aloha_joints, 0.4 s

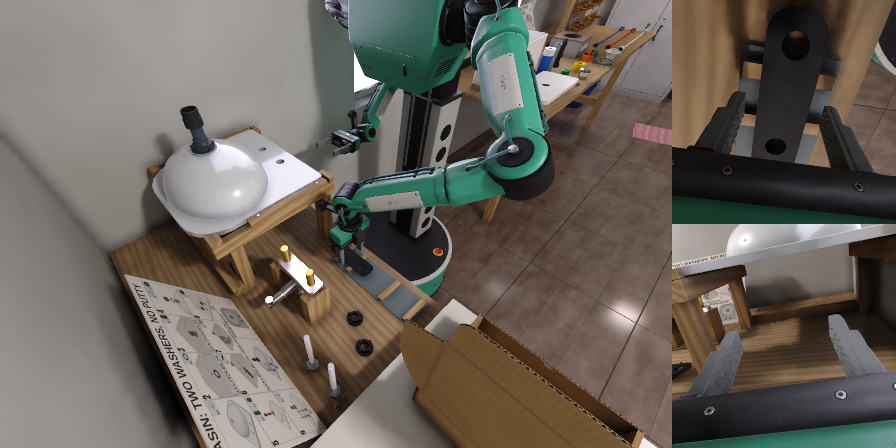R joints -52 3 -18 114 12 36 -23, 278 -133 149, 99 9 12, 9 -100 -1, 76. L joints 62 44 -103 100 62 -64 -23, 486 219 37, -1 -1 -100, -100 -2 1, 66. Torso joints 703. Base. Camera 879 667 751, -43 -56 -70, -76 65 -5
[1.087, 0.760, -1.797, 1.753, 1.086, -1.112, -0.401, 0.60, -0.905, 0.058, -0.318, 1.998, 0.215, 0.630, -0.402, 0.69, 0.703, 0.000, 0.000, 0.000]

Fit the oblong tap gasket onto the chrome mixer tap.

[1.065, 0.748, -1.801, 1.724, 1.071, -1.090, -0.406, 0.60, -0.905, 0.058, -0.318, 1.998, 0.215, 0.630, -0.402, 0.69, 0.704, 0.000, 0.000, 0.000]
